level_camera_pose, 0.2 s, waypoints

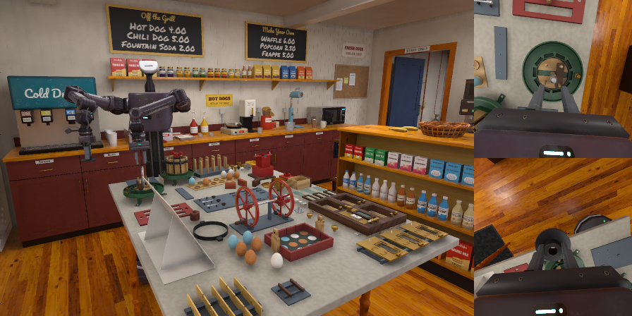R -822 339 1567, 0 100 0, -22 0 98, 33. L -575 401 1686, 9 98 -16, -87 0 -50, 33. Base. Camera 621, 0 22 98, 100 1 0
R295585642500600500478500598033 L356600671509598484413500450033 B500500500

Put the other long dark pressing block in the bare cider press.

R295584642500600499478501598000 L370597673509598485413500451073
